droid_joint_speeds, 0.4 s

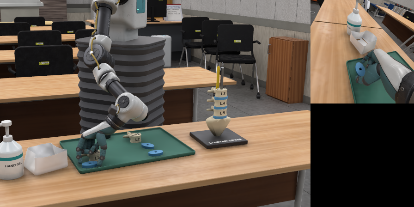R joints 10 37 49 4 -91 158, 223 -674 22, 5 -36 -93, -98 -18 2, 33, tips 15 14 124, 15 80 125, 6 43 75, -10 40 66, -21 40 60. Torso joints 387. Base. Camera 969 -1784 575, -40 88 -26, 91 42 1

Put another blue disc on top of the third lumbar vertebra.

[0.02, -0.01, -0.04, -0.01, 0.02, -0.01, 0.72, 0.001, 0.013, 0.000, 0.000, -0.015, 0.000, 0.000, 0.000, 0.000, 0.000, 0.000, 0.000, 0.000, 0.000, 0.000, 0.000, 0.000, 0.000, 0.000]
